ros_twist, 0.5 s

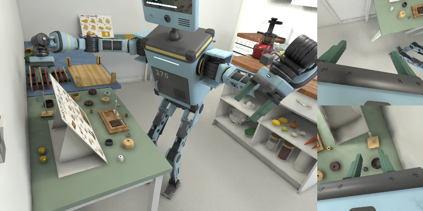R 624 -458 183, 26 42 -87, 84 -54 -1, 40. L 497 526 390, 33 -39 -86, -76 -65 0, 110. Base. Camera 1127 622 678, -73 -48 -49, -60 80 11

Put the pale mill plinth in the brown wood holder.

right_twist: {linear: {x: 0.079, y: 0.101, z: -0.020}, angular: {x: 0.00, y: 0.00, z: -0.05}}
right_gripper: {position: 0.040}
left_twist: {linear: {x: 0.000, y: 0.000, z: 0.000}, angular: {x: 0.00, y: 0.00, z: 0.00}}
left_gripper: {position: 0.110}
cmd_vel: {linear: {x: 0.000, y: 0.000}, angular: {z: 0.000}}
